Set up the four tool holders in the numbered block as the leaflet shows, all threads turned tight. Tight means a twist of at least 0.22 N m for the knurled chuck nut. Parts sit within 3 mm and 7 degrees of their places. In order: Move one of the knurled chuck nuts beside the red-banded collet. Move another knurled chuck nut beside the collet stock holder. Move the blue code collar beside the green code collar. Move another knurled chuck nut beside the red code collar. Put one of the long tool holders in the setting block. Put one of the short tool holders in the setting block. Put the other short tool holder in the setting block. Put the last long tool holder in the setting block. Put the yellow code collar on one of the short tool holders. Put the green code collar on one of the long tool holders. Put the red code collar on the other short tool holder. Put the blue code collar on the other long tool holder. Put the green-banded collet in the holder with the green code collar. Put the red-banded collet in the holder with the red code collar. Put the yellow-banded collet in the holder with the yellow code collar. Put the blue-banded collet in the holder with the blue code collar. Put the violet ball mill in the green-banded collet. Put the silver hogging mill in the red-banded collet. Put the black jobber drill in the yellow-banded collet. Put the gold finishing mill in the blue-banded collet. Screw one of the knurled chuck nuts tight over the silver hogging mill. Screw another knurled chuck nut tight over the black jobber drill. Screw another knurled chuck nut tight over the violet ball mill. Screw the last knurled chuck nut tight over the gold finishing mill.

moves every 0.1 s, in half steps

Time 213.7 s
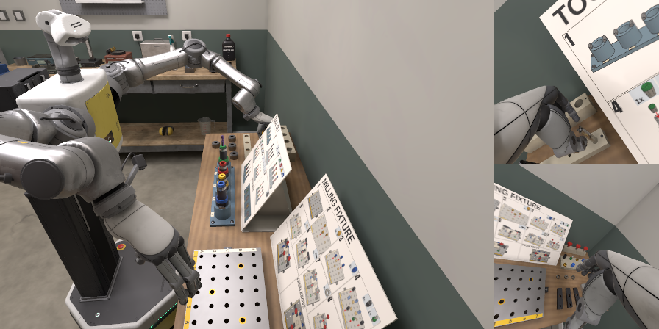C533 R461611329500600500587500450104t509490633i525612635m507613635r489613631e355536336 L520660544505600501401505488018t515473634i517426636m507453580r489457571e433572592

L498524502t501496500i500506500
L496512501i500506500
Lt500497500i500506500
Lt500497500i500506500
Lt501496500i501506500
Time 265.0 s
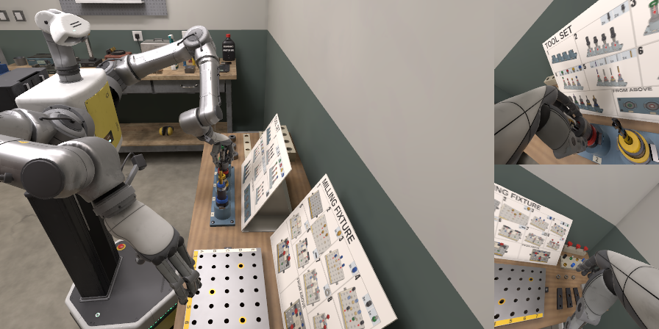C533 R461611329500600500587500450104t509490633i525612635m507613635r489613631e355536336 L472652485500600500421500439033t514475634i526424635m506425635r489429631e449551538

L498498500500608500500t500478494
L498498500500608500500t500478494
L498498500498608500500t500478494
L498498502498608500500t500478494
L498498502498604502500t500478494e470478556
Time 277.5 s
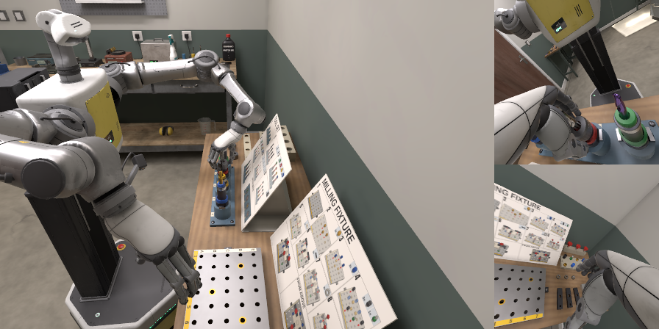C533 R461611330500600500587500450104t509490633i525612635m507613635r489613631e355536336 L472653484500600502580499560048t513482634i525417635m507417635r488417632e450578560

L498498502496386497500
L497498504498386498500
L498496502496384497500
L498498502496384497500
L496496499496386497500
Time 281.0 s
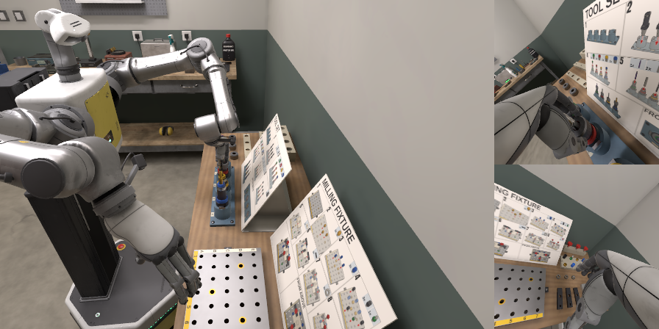C533 R461611330500600500587500450104t509490633i525612635m507613635r489613631e355536336 L471653485500600500474499403034t514475634i525425636m506425635r489430632e452561531

L500498500500610500500t500479494
L500498498500612500500t499479495i498516496
L500498498500612498500t499479495
L500498498498610498500t499479495
L498498498498610500500t499478495
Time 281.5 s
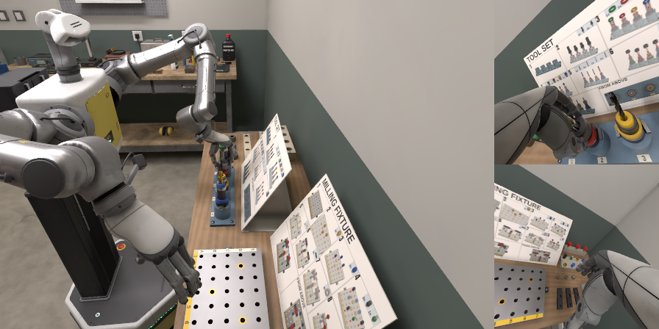C533 R461611330500600500587500450104t509490633i525612635m507613635r489613631e355536336 L472653485499600500405499468034t514476634i524425636m506425635r489430632e448550543

L498498498498612500500t499478494i499515496e473476583
L498498498498612500500t499477494m501507498
L496498499498608500500t499477494i499514496m501506498
L496500499498602500500t499477494e474474544
L494500499498594500500t499477494
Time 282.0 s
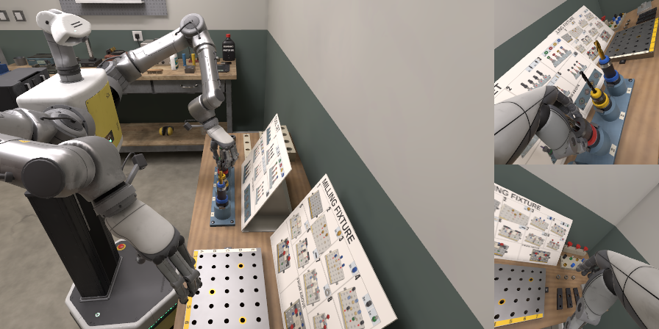C533 R461611330500600500587500450104t509490633i525612635m507613635r489613631e355536336 L472653485499600501420499560034t514476634i525426635m507426635r489430632e441544562

L496498499498570500500t499477494
L498498500498534500500t499477494
L498498500t499477494
Lt499477494
Lt498477494
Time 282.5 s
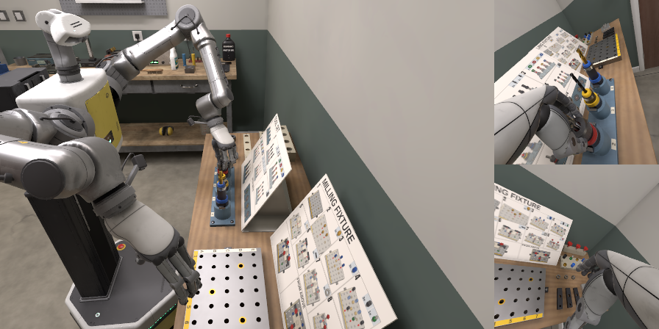C533 R461611330500600500587500450104t509490633i525612635m507613635r489613631e355536336 L472653485500600501436499577034t514476634i525426635m507426635r489430632e438536556

Lt498477494
Lt498477494
Lt499488497i499507498m500503499
L496498499498498500500t500499500i500500501m500500501
L496498499498496500500t500501500i500499500m500499500r500499500
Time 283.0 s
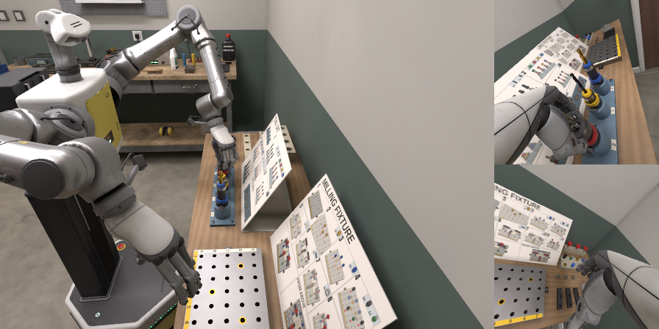C533 R461611329500600500587500450104t509490633i525612635m507613635r489613631e355536336 L472653485500600500436500577036t514477634i525425636m507425635r489430632e438537557

hold
L496500501500492500500i500499499m500499499r500498500
L496500499500484500500t500500499i500498500m500498500r500498500
L496500501502460500500t499503500i500495500m500495500r500495500e511542528
L500498502502424500500t499505500i500493500m500493500r500490500e520552514
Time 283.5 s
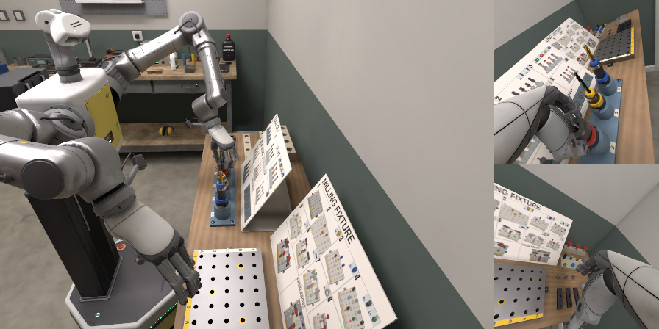C533 R461611329500600500587500450104t509490633i525612635m507613635r489613631e355536336 L471653484499600501425499566041t514480634i525422636m507422635r488427632e440542562

L500498502500398498500t499503500m500495500r500489500
L500498500500386498500t500501500e535534439
L498498500500384498500t500499500
L498498500502384498500
L498498502502386498500t500499500e527526405
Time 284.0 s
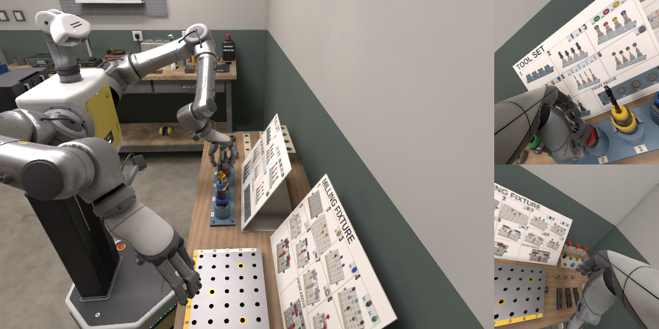C533 R461611329500600500587500450104t509490633i525612635m507613635r489613631e355536336 L472653484499600499403499475049t513482634i525417635m507417635r488416632e447551549

L498498502502384498500
L498498502502384498500
L496500501502384500500
L498500502502384500500
L498500502502384500500
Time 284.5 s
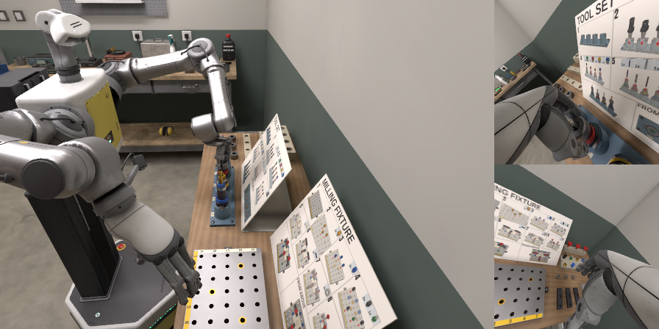C533 R461611329500600500587500450104t509490633i525612635m507613635r489613631e355536336 L472653484500600500484500401048t513482634i525417635m507417635r488416632e452562533

L497500504500384500500e508538475
L497500504500386500500e505526485
L498498502500386500500
L498498502500386500500
L497500504498386500500
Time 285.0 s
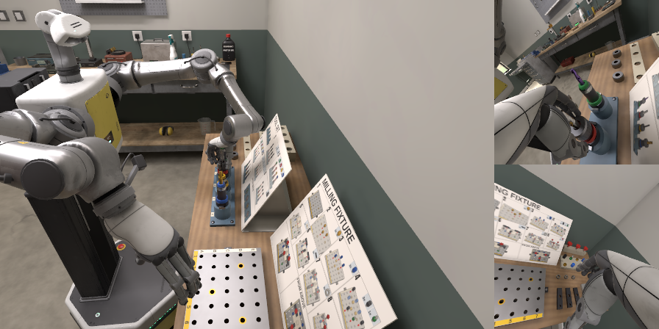C533 R461611329500600500587500450104t509490633i525612635m507613635r489613631e355536336 L472653484500600501577500436048t513482634i525417635m507417635r488416632e454571533

L499500504498386500500
L497500504498386500500
L497500504498384500500
L498500502498384500500
L497498504498384500500
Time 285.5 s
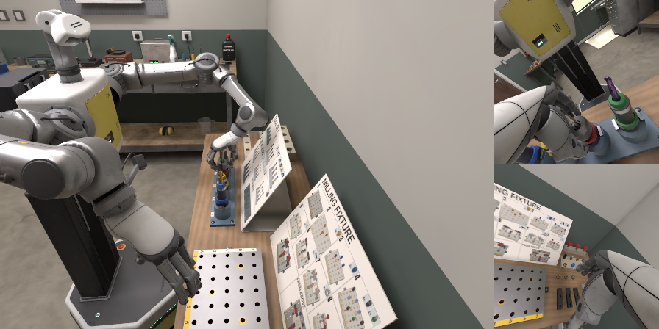C533 R461611329500600500587500450104t509490633i525612635m507613635r489613631e355536336 L472653484500600501594499534048t513482634i525417635m507417635r488416632e452579553

L497498504498384500500
L498498502496386499500
L498498502496384497500
L498498502498384498500
L498496502498384498500
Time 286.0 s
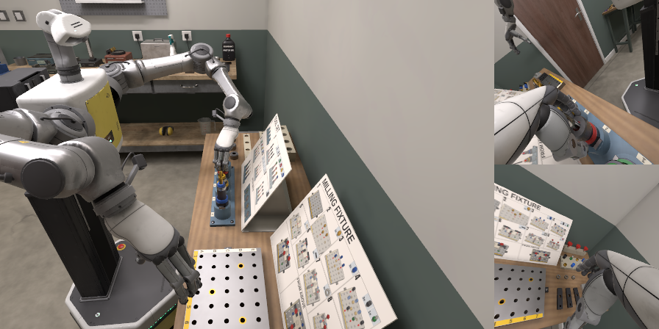C533 R461611330500600500587500450104t509490633i525612635m507613635r489613631e355536336 L472654484499600502518498598048t513482634i525417635m507417635r488416632e443574577

L496496499496386497500e474380497
L496494499496406497500
L496494501496450497500
L495496503498486498500
hold
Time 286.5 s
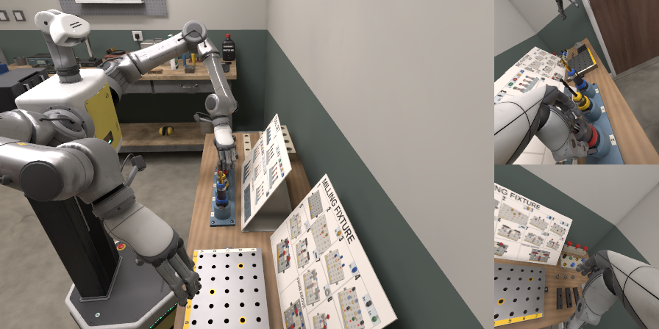C533 R461611329500600500587500450104t509490633i525612635m507613635r489613631e355536336 L472653484499600500465500594048t513482634i525417635m507417635r488416632e439552573

hold
hold
Lt500498500i500501500m500501500r500502500
L498498500500502500500t501495500i500505500m500505500r500505500
L498498502500504500500t501492500i500508500m500508500r500508500
